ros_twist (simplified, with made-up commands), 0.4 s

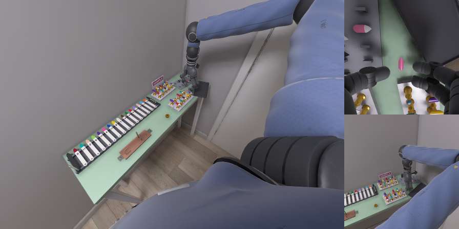R 729 -451 33, 0 0 -100, -97 -23 0, 38, tips 0 -32 159, 15 28 160, -15 29 161. Base. Camera 126 -39 572, 58 -27 -77, -42 -91 0

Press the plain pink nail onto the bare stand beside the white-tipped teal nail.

twist: {linear: {x: 0.000, y: 0.000, z: -0.003}, angular: {x: -0.01, y: -0.01, z: 0.00}}
gripper: {position: 0.020}
thumb: {thumb_x: 0.000, thumb_y: 0.023, thumb_z: 0.002}
index: {index_x: 0.000, index_y: -0.019, index_z: 0.001}
middle: {middle_x: 0.000, middle_y: -0.016, middle_z: 0.000}
cmd_vel: {linear: {x: 0.000, y: 0.000}, angular: {z: 0.000}}
